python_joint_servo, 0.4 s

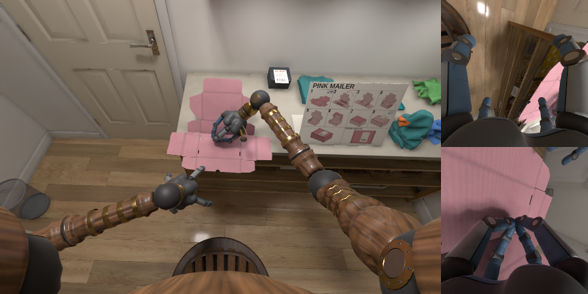R joints 28 34 -58 77 69 -85 -30, 668 19 859, -16 65 -75, 57 67 47, 4, tips 0 -11 177, 12 0 180, 1 13 180, -10 2 179. L joints 84 47 -142 134 6 -81 -53, 415 140 823, 40 -7 -91, 52 84 16, 195, tips 0 110 179, 110 0 179, 0 -110 179, -110 0 179. Torso joints 448. Base. Head 0 58. Camera 104 1 1678, 53 0 -85, 0 -100 0
right.servo_j([0.497, 0.590, -1.008, 1.342, 1.199, -1.485, -0.530])
right.gripper.move(0.004)
right.move_thumb(0.000, -0.011, 0.177)
right.move_index(0.012, 0.000, 0.180)
right.move_middle(0.001, 0.013, 0.180)
right.move_ring(-0.010, 0.002, 0.179)
left.servo_j([1.463, 0.824, -2.482, 2.334, 0.098, -1.408, -0.920])
left.gripper.move(0.195)
left.move_thumb(0.000, 0.110, 0.179)
left.move_index(0.110, 0.000, 0.179)
left.move_middle(0.000, -0.110, 0.179)
left.move_ring(-0.110, 0.000, 0.179)
torso.move(0.448)
base.move(0.000, 0.000, 0.000)
head.move(-0.001, 1.011)

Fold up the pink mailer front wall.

right.servo_j([0.497, 0.590, -1.008, 1.341, 1.198, -1.484, -0.530])
right.gripper.move(0.000)
right.move_thumb(0.000, -0.009, 0.177)
right.move_index(0.007, 0.000, 0.177)
right.move_middle(0.001, 0.006, 0.176)
right.move_ring(-0.006, 0.002, 0.176)
left.servo_j([1.412, 0.828, -2.563, 2.319, 0.003, -1.384, -0.791])
